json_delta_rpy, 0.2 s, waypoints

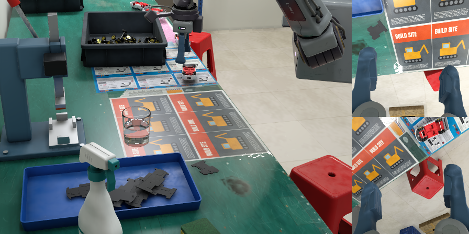R 447 -211 361, 0 0 -100, 0 -100 0, 72. L 371 206 278, 0 0 -100, 0 -100 0, 72. Base. Camera 199 1383 713, 14 -88 -46, -98 -17 3

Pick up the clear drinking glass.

{"right": {"position": {"x": -0.1, "y": 0.0, "z": 0.0}}, "left": {"position": {"x": 0.5, "y": 0.4, "z": -0.5}, "rotation": {"roll": 0.0, "pitch": 0.0, "yaw": -0.2}}, "base": {"forward": 0.1, "left": -0.1, "turn_left": 0.0}}
